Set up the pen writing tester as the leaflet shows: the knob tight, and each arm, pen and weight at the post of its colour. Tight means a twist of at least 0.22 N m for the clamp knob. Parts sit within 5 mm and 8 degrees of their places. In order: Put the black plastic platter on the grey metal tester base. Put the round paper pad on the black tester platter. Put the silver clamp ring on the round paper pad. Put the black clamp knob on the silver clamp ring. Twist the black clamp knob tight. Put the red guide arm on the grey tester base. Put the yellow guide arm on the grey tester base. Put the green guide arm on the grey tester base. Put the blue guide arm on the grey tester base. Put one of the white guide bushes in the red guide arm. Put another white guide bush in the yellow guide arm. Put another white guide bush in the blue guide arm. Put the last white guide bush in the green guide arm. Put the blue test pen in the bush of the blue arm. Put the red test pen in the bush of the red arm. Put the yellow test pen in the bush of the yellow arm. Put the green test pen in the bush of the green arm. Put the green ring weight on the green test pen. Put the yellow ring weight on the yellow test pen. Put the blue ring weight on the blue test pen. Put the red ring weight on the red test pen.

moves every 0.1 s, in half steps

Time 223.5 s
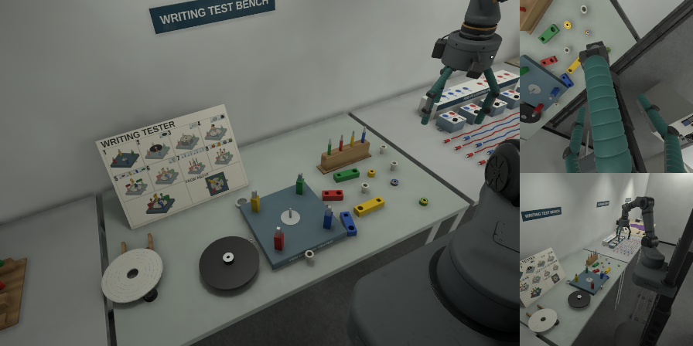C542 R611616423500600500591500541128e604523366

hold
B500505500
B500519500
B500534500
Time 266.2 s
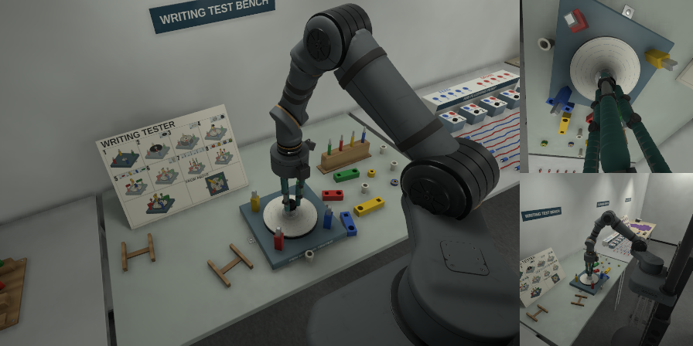C542 R510674407501600500400501502028e529549384

R500510500
R500512500
R500512500
R500512500
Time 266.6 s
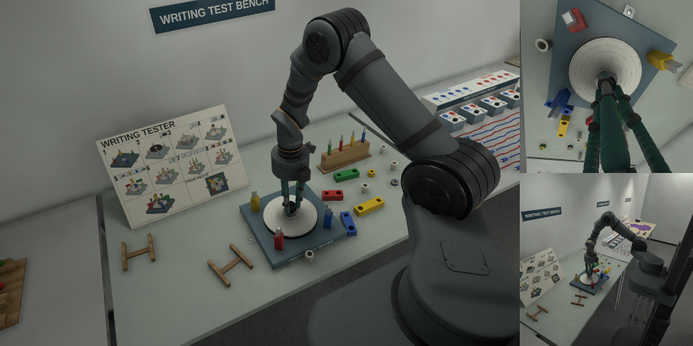C542 R510677407500600499400500502028e529551385

R500510500
R499510502
R500506500
R500500500
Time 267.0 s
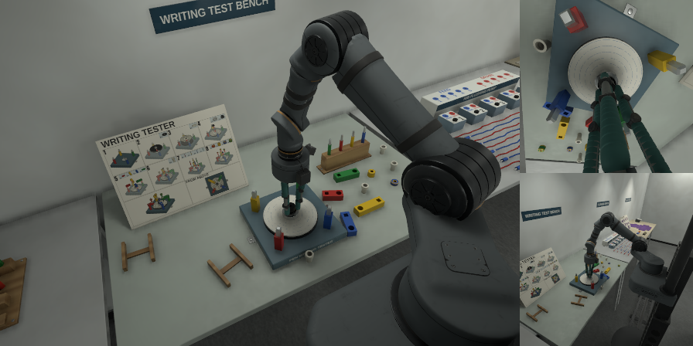C542 R510678407500600500400500502028e529552386

hold
hold
hold
hold
hold
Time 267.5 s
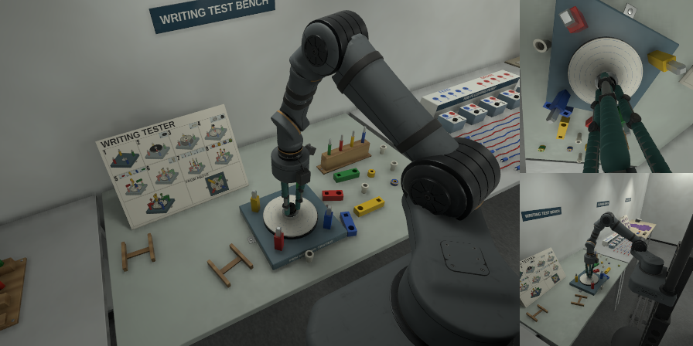C542 R510678407500600500400500502028e529552385

R500500500500546500492
R500500500501592498500
R500500500501612498500
R500500500501612498500
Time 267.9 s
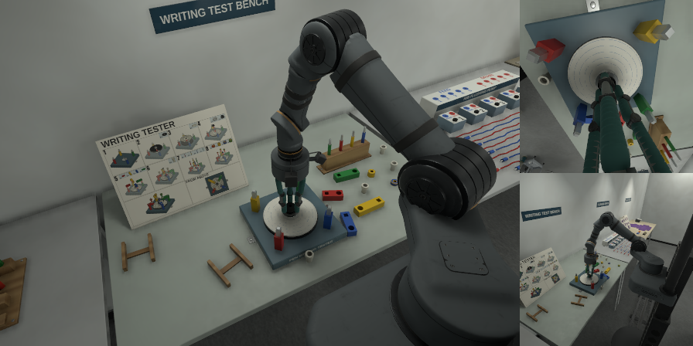C542 R510678407500600500422500562027e528552386

R500500500501612498500
R500500500501612498500
R500500500499612497500
R500500500499612497500
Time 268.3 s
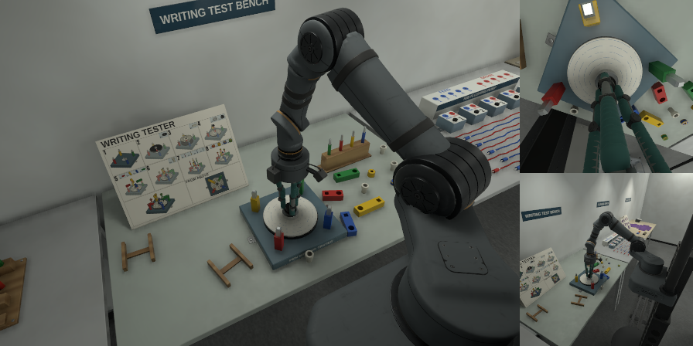C542 R510678407500600499493501600027e527551386

R500500500501612498500
R500500500501612498500
R500500500499614497500
R500500500499614497500
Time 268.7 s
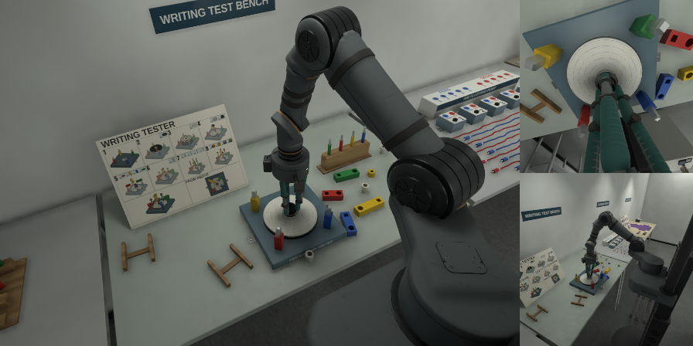C542 R510678407500600499569501572027e526551387

R500500500499612497500
R500500500499612497500
R500500500499612497500
R500500500499612497500
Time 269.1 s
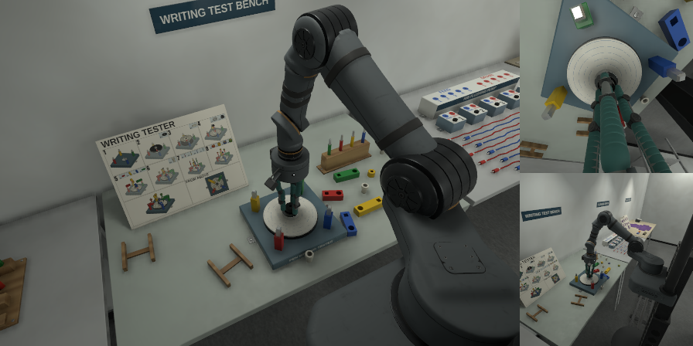C542 R510678408500600499600500498027e525550388

R500500500501614498500
R500500500501614498500
R500500500499612497500
R500500500499612497500
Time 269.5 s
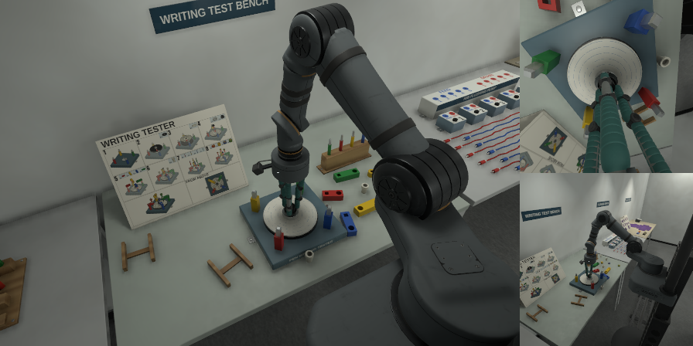C542 R510678408500600499565500424027e523550389

R500500500501612498500
R498500499501612498500
R498500499501612498500
R498500499501610498500
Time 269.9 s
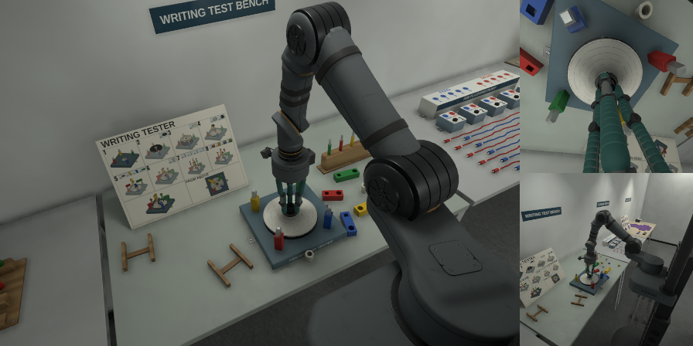C542 R510678408499600500488500401027e522549389

R500500500501596498500
R498500499500576500510
R498500499500544500509
hold
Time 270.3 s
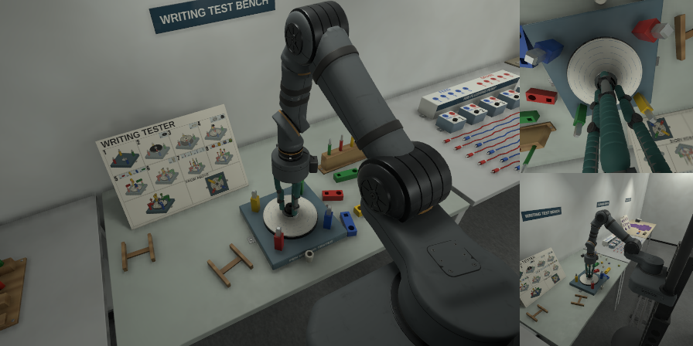C542 R510678408499600500445500417036e521549389

R501500498499502497500
R503500499498492499500
R502500501500454500500
R500500500500412500500
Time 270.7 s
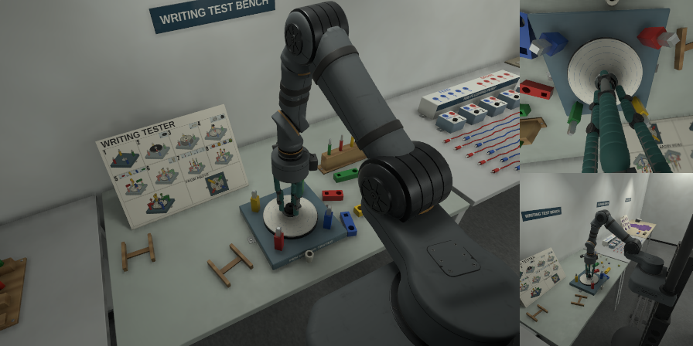C542 R510678408500600500465500406037e521549389

R500500500500392500500
R500500500499388502500
R500500500499388502500e514504496
R500500500499388502500
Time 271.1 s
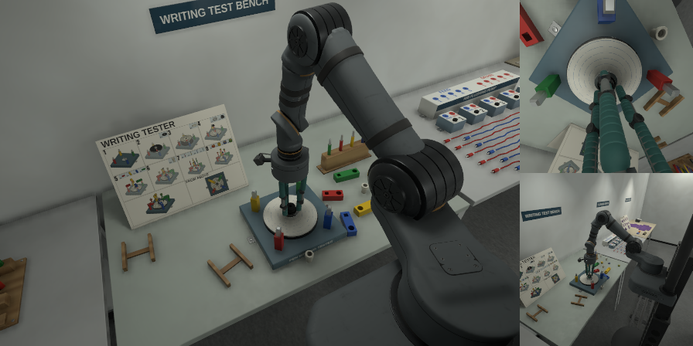C542 R510678407500600499545499411037e522549389

R502500501499388502500
R499500502501388503500
R500500500500388500500
R500500500500388500500
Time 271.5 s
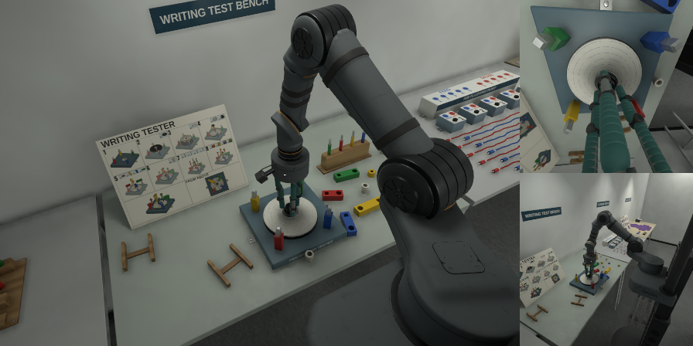C542 R510678407500600499596500473037e524550388

R500500500499388502500
R500500500499388502500
R500500500499388502500
R500500500500388500500
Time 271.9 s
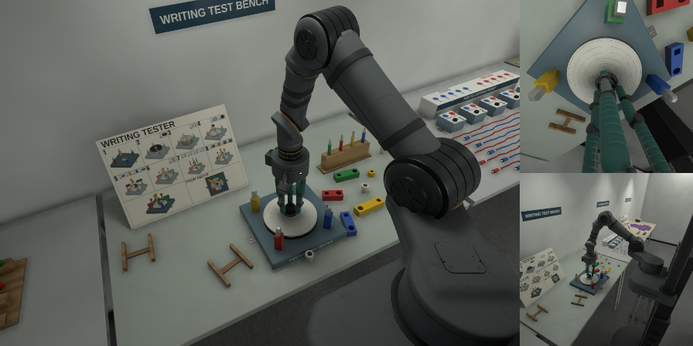C542 R510678408500600499585501553037e525551388

R500500500500388500500
R500500500500388500500
R500500500499388502500
R500500500499388502500
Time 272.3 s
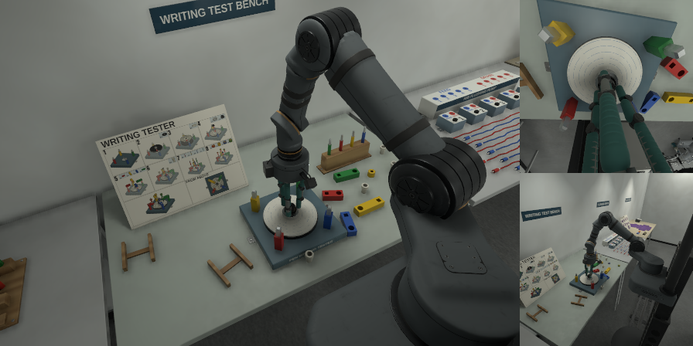C542 R510678407500600499518501598037e526551387

R500500500500386500500
R500500500500388500500
R500500500500388500500
R500500500500388500500
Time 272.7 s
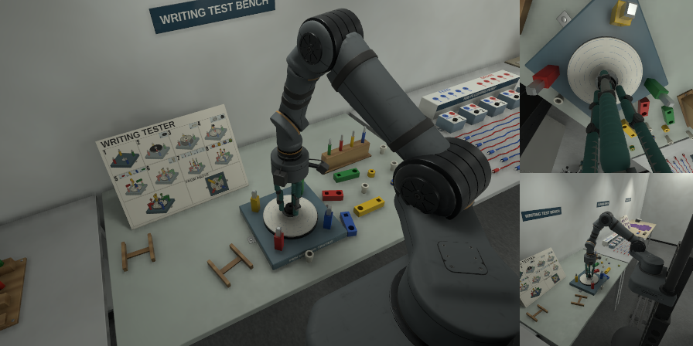C542 R510678407500600500439501579037e527551386

R500500500499388502500
R500500500499388502500
R499500502500388500500
R499500502502396501500
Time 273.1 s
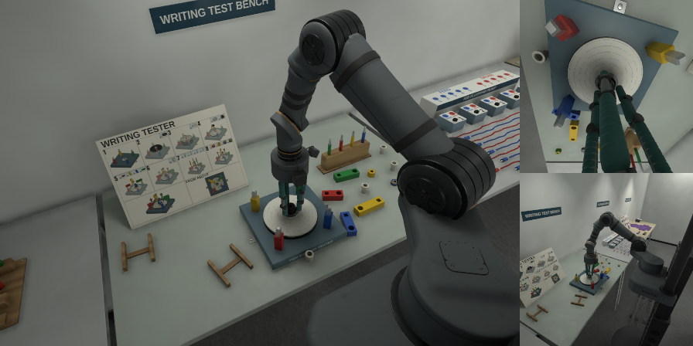C542 R510678407500600500402500518037e527552386

R500500500500434500500
R501500498500476500500
R500500500
R500500500500500500485
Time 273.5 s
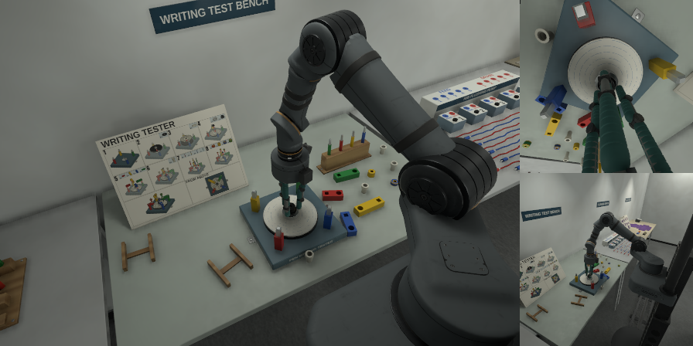C542 R510678407500600500401500489037e528552386

hold
hold
hold
hold
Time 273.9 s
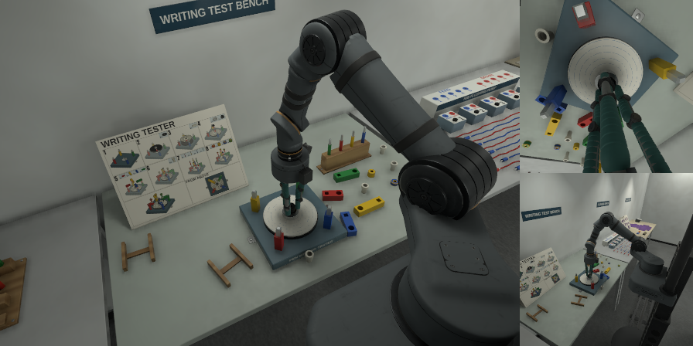C542 R510678407500600500401500489028e528552386

hold
R500500500500500500492
hold
hold
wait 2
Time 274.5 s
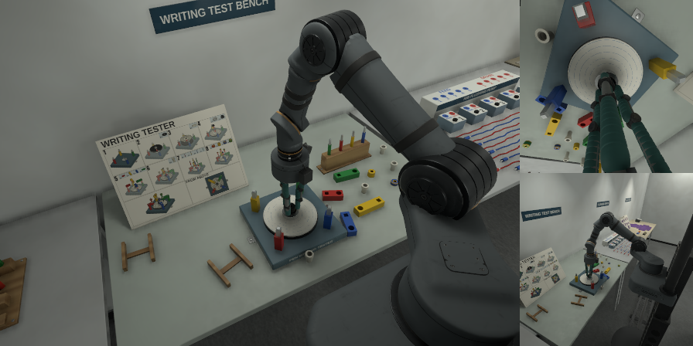C542 R510678407500600500401500489028e528552386

R500500500500546500500
R500500500500592500500e503500499
R500500500500612500500
R500500500500612500500
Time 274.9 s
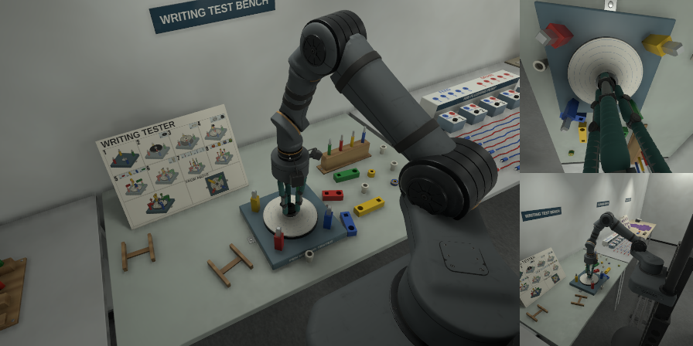C542 R510678407500600500405500531028e528552386

R500500500500612500500
R500500500500612500500
R500500500501614498500
R500500500501614498500
